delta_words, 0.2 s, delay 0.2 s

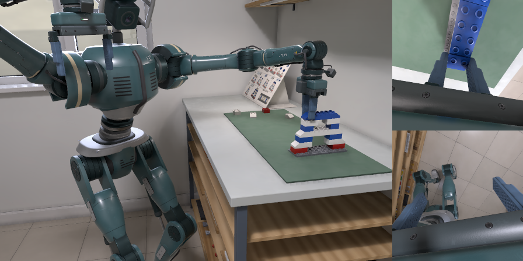R -262 72 733, 0 100 0, -69 0 -72, 110. L 370 279 997, -1 100 1, 19 1 -98, 31. Base. Camera 1266, -1 31 95, 100 4 0

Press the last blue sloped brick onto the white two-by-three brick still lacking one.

R right 0 L left 1 down 14 tipleft 1 close 31 B500500500
